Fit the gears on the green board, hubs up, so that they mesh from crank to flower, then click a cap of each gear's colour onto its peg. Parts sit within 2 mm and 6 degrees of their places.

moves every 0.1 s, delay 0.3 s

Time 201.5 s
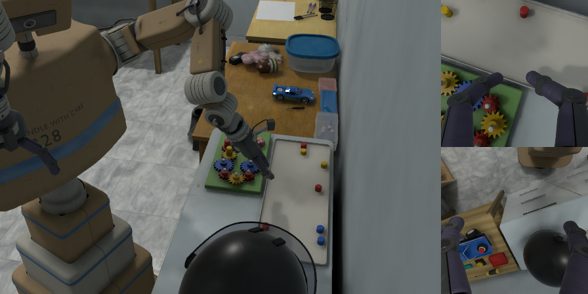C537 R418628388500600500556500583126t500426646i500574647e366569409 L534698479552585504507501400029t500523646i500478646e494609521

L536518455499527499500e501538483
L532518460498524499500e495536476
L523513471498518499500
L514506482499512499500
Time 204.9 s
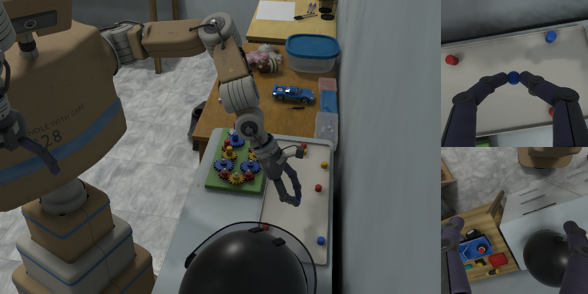C537 R417628388500600500556500583126t500426646i500574647e366569410 L541698466552584485474499403013t500514645i500485646e499618525

L454499545501479500500e482469488
L454502546502479501500e481474485
L455504547502479501500e482479484
L458506544501480501500e482483482
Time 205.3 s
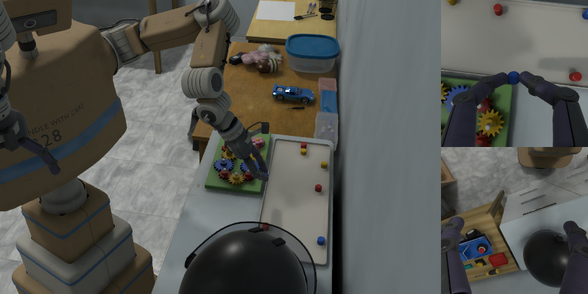C537 R418628388500600500556500583126t500426646i500574647e366569409 L524697482554584498498498400013t500514645i500485646e496609526

L462506539501482501500e484488482
L472504529501486501500e489494487
L482503518501491501500
L491502510501495501500
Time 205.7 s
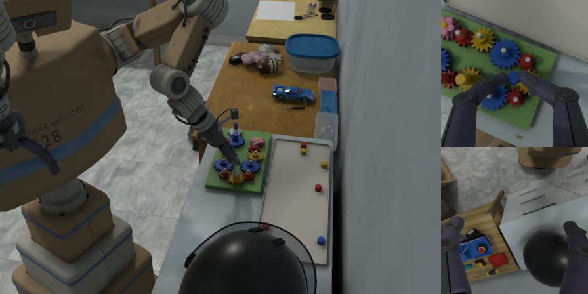C537 R417628388500600500556500583126t500426646i500574647e366569410 L506699500552584513526498403013t500514645i500485646e489600520

L496500504
hold
hold
hold
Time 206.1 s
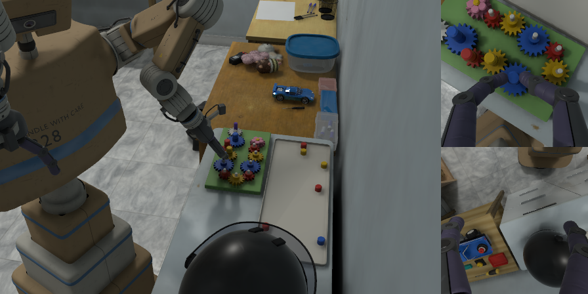C537 R418628388500600500556500583126t500426646i500574647e367569409 L500700507550585519536499407013t500514645i500485646e485598516

hold
L500499500
hold
hold
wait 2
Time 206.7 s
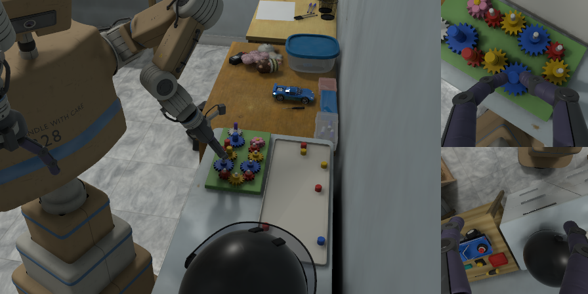C537 R417628388500600500556500583126t500426646i500574647e366569409 L500700507549585519537500407013t500514645i500485646e485598516

L499501500
L499503500
L499504500
L499504500
L499504501
L499505501
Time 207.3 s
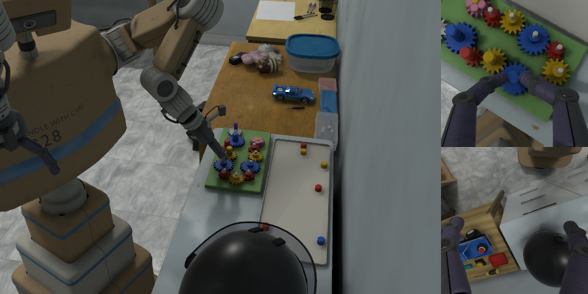C537 R417628388500600500556500583126t500426646i500574647e366569409 L500702506549585519537500407013t500514645i500485646e486600515

L499505501
hold
L499500501
hold
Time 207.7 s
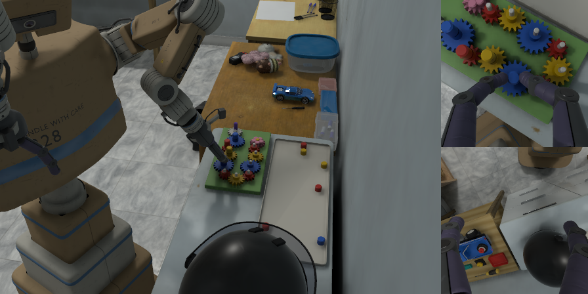C537 R417628388500600500556500583126t500426646i500574647e366569409 L500704506549585519537500407013t500514645i500485646e486601514

hold
Lt500495498i500508498
L499499501t500499500i500501500
Lt500502500i500498500
L500498501t500504500i500496500
L500497501t500507500i500495500
L499496501t500507500i500495500
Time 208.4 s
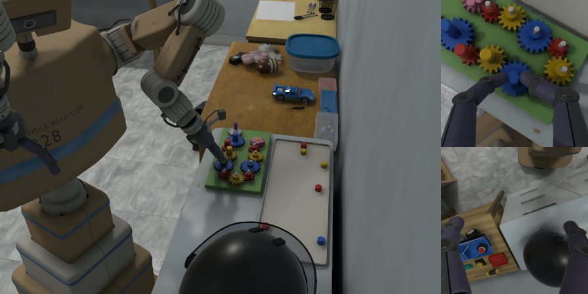C537 R417628388500600500556500583126t500426646i500574647e366569409 L500704506550585519537500407015t500515646i500483646e486602514

L499495501t500504500
L500493500
L506491498i500499500
L514489496500501500500i500500501
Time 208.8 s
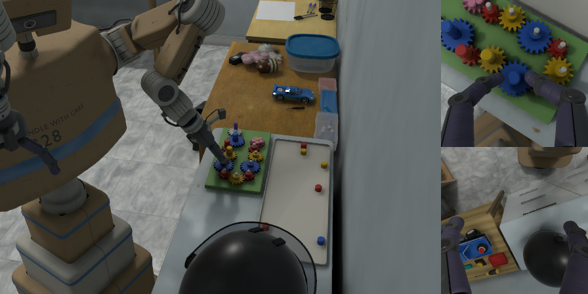C537 R418628388500600500556500583126t500426646i500574647e366569409 L500703506549585519537500407027t500522646i500479646e486601515

L529489491500503500500
L542491487500505500500
L551495484500506500500e511505516
L555497482500507499500e513513513
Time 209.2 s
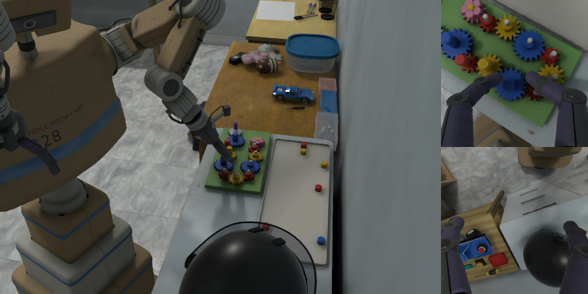C537 R417628388500600500556500583126t500426646i500574647e366569409 L506699504550585518535500406029t500523646i500477647e488599520

L557499481499507499500e516521511
L558502481499506499500e517527508
L558507481499507499500e516533501
L557512481500507499500e515541498
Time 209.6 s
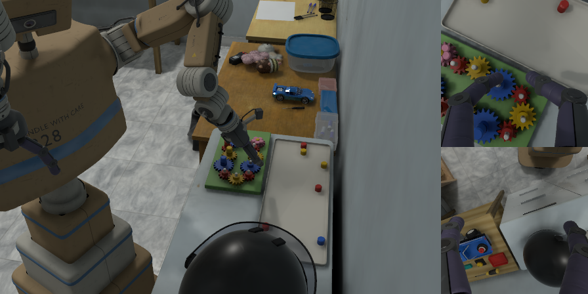C537 R418628388500600500556500583126t500426646i500574647e366569409 L529699496550585514527501404028t500523646i500478647e493604526

L554517482500507499500e512546492
L547519484499506499500e507544486
L534515489499504499500e502535485
L521509493499503498500e500523490
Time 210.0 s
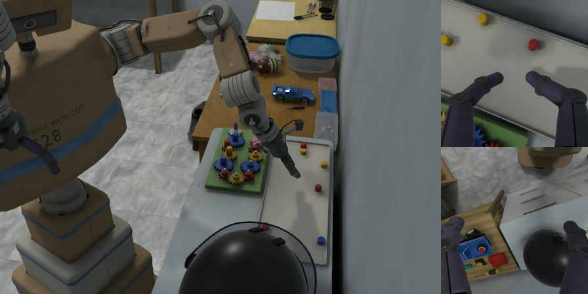C537 R418628388500600500556500583126t500426646i500574647e366569409 L554704488551585510518501402028t500523646i500478647e499619525

L509504496e500514494
L501500499500501499500
hold
L498499500
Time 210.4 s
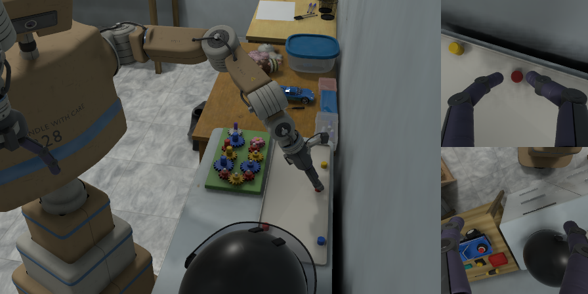C537 R418628388500600500556500583126t500426646i500574647e366569409 L565708485552585507514500401028t500523646i500478647e500629521

L499500500t500496500i500505500
L499505499
L498509499t500496501i500506500
L498508500499500500500t500496501i500506500
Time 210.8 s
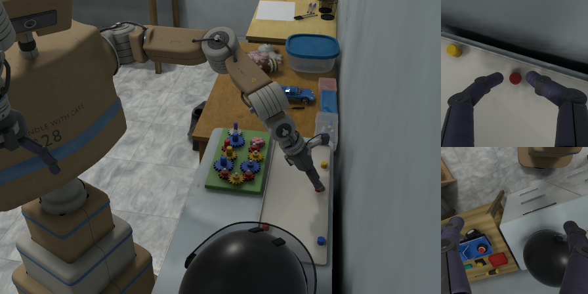C537 R418628388500600500556500583126t500426646i500574647e366569409 L565709485552585507514500401026t500522646i500479647e499629521

L499503501t500495500i500506500
Lt500494500i500506500
L498500501t500496498i500505498
Lt500493497i500510495
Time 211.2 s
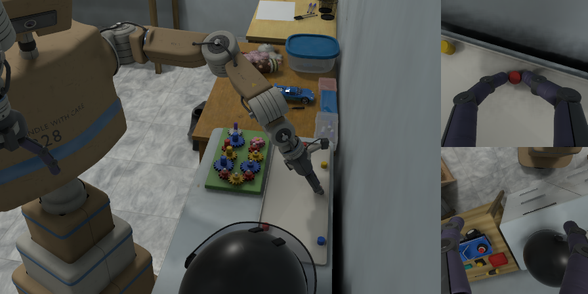C537 R418628388500600500556500583126t500426646i500574647e366569409 L565712484552585507514500401015t500517647i500485647e500631521

Lt500490495i500516492
Li500515494
L497497501
L492492502500499499500
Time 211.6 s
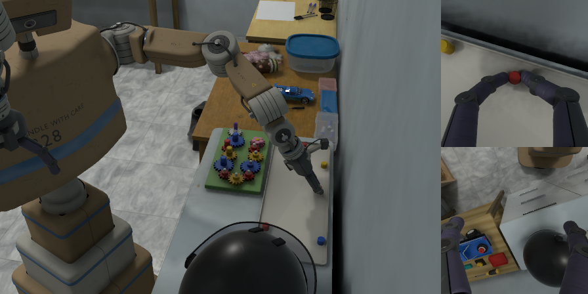C537 R418628388500600500556500583126t500426646i500574647e366569409 L564712484552585507514500401013t500515646i500486646e500632521

L484486504500498499500
L470478506500496500500
L456472508500494501500e499474509
L447472509500493500500e494466503
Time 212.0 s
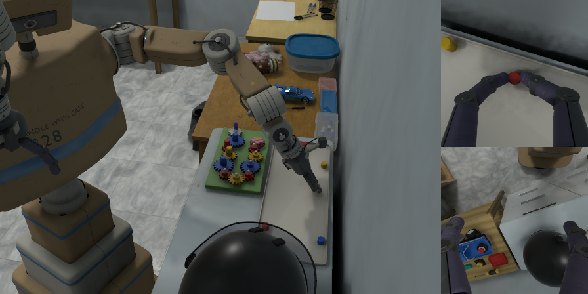C537 R418628388500600500556500583126t500426646i500574647e366569409 L561710485553585507515499401013t500515646i500486646e500629523

L443477510500492500500e488462494
L441486511501491501500e484465487
L440493512501490501500e481469482
L440498511501490501500e478473477
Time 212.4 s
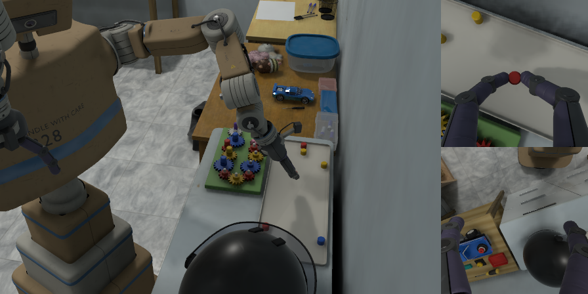C537 R417628388500600500556500583126t500426646i500574647e366569409 L544701488553584511522499402012t500515646i500486646e500620526

L442501511501491501500e475476474
L445504511501492501500e475481473
L451505511501492501500e477488475
L464504508501494501500e485495482
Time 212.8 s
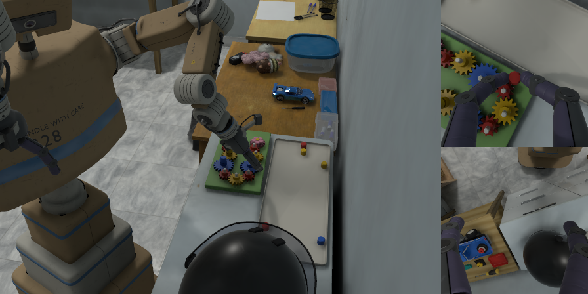C537 R418628388500600500556500583126t500426646i500574647e366569410 L517699492551584518535499406012t500515646i500486646e489603518

L476503505500496501500e492500489
L488501503
hold
hold
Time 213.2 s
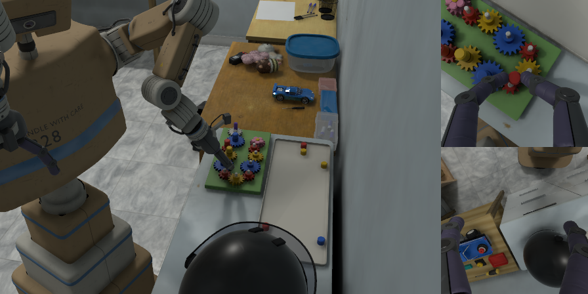C537 R417628388500600500557500583126t500426646i500574647e367569410 L502700495549584522542499409012t500515646i500486646e483600511

L499499500
hold
L499501501
L499502502
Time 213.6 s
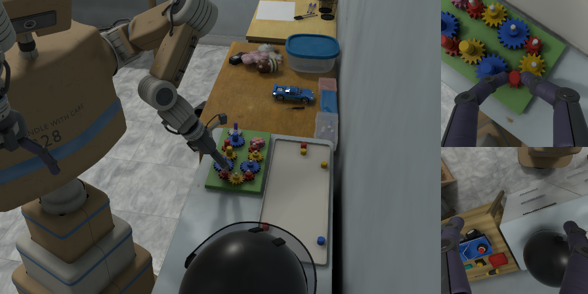C537 R417628388500600500556500583126t500426646i500574647e366569410 L501701496548585522543499410012t500515646i500486646e482600510

L499503502
L499504501
L499504501
L499504501
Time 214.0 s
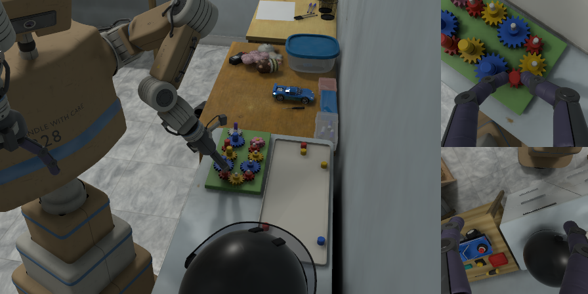C537 R417628388500600500556500583126t500426646i500574647e366569410 L500702496548585522543499410012t500515646i500486646e483601509

L499505501
L499504501
hold
hold
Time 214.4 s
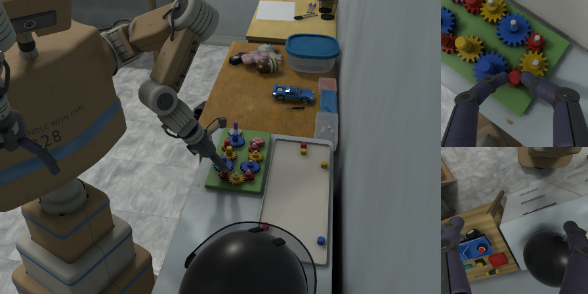C537 R417628388500600500556500583126t500426646i500574647e366569410 L500704496548585523543499410012t500515646i500486646e483603508

Lt500495498i500507497
L499498500t500499500i500500501
Lt500502500i500498500
Lt500504500i500496500
L499497501t500507500i500493499
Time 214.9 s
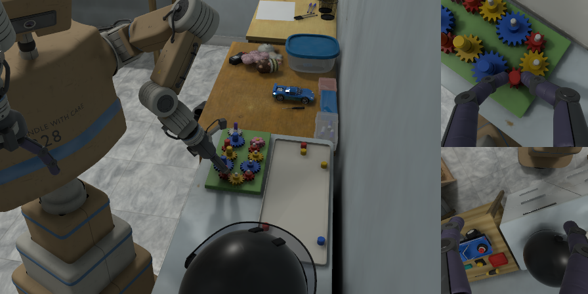C537 R417628388500600500556500583126t500426646i500574647e366569410 L500704496548585523543499410013t500516646i500486646e483603508

L500495502i500493500
L506488504500499500500t500503500
L513483508i500498500
L527480515500498500500
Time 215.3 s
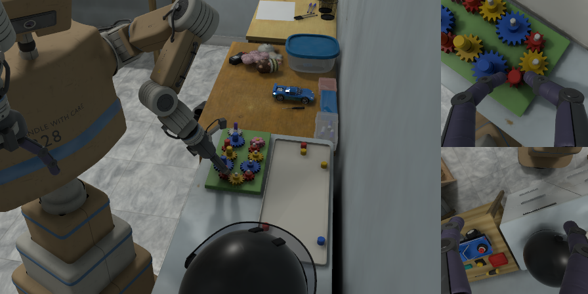C537 R417628387500600500556500583126t500426646i500574647e366569410 L500704496548585522543499410027t500522646i500479646e483602508

L539481521500497500500
L548488524500496500500
L552495526500496500500e515502531
L553498527500497500500e514506527
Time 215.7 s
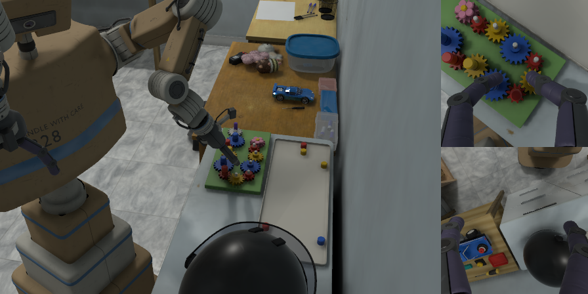C537 R417628387500600500556500583126t500426646i500574647e366569410 L509697500547585524545500411029t500523646i500477647e485599515

L554499527500497499500e518515529
L552506526500497499500e522528528
L553513526500496499500e522536524
L549522525500497499500e519539516
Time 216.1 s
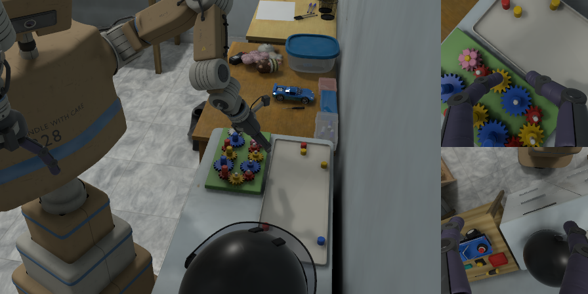C537 R418628388500600500556500583126t500426646i500574647e366569409 L533695512545585526550500414029t500523646i500477647e493600533

L544527523500497499500e516541511
L532523517500498499500e511535507
L520515511e507525501
L508506503500500499500
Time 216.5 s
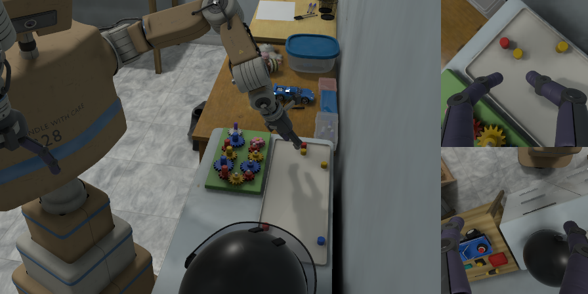C537 R418628388500600500556500583126t500426646i500574647e366569409 L554704522543585529555501416029t500523646i500477647e501616541

hold
hold
hold
hold
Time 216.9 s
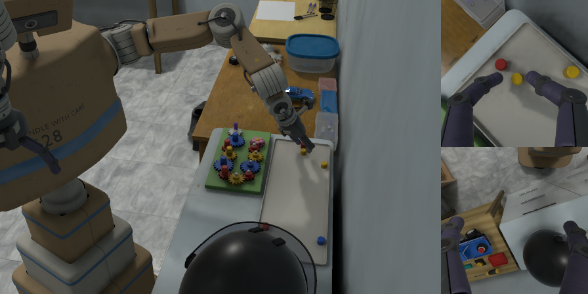C537 R418628388500600500556500583126t500426646i500574647e366569410 L560708525543585530556501417029t500523646i500477647e503622542

hold
hold
L498498499
hold
L498498500
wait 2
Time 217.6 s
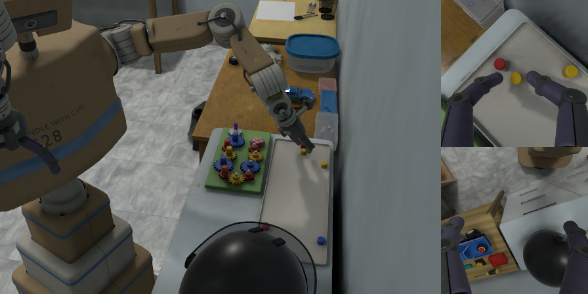C537 R418628388500600500556500583126t500426646i500574647e366569410 L560709525543585530556500417029t500523646i500477647e503622542

L500504500t500495500i500505500
L500509499500500499500
L500508500t500495500i500505500e502511497
L499504500t500495500i500505500e502510500
Lt500495500i500505500
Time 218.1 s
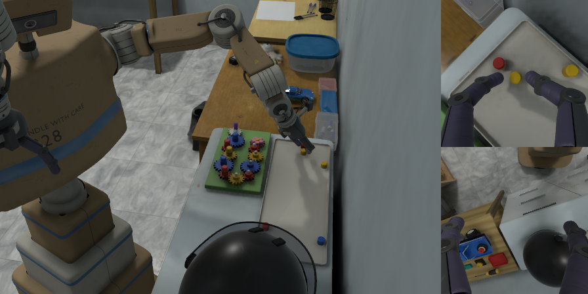C537 R418628388500600500556500583126t500426646i500574647e366569410 L560711525544585530556500417022t500519646i500480647e503623541

Lt500495500i500505500
Lt500498499i500504499
Lt500495497i500509496
Lt500491496i500515494
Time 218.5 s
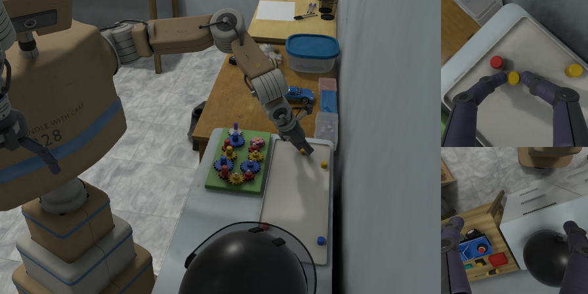C537 R418628388500600500556500583126t500426646i500574647e366569409 L560712525544585530556500417015t500515647i500484647e504625542

L498497500t500490496i500514494
L493492497500501500500t500490496
L486485492500503500500i500514494
L475477485500506500500
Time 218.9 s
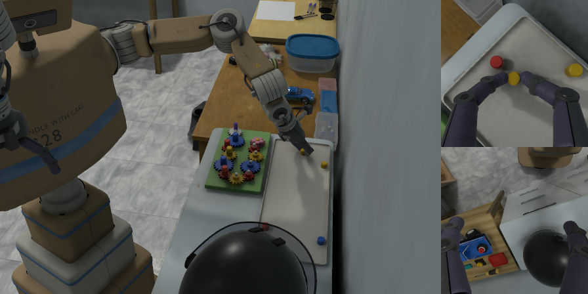C537 R418628388500600500556500583126t500426646i500574647e366569409 L560712525544585530556500417013t500515646i500485646e504625542

L464472478500509500500e494476499
L456473474500511500500e492473493
L453478472500511500500e489471484
L452486471501511500500e488475477
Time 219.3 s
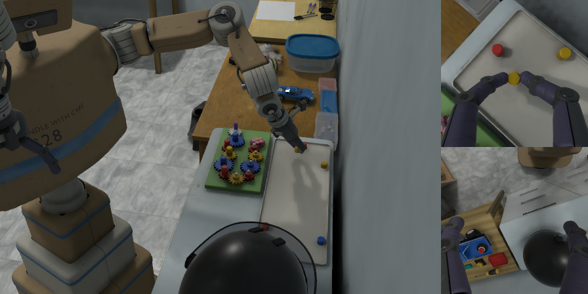C537 R418628388500600500556500583126t500426646i500574647e366569409 L551704519547585525548499413013t500515646i500485646e502618543

L452493471501511501500e487479471
L451499471500511501500e487485469
L451501471500511501500e484486465
L453504472500511501500e482489463
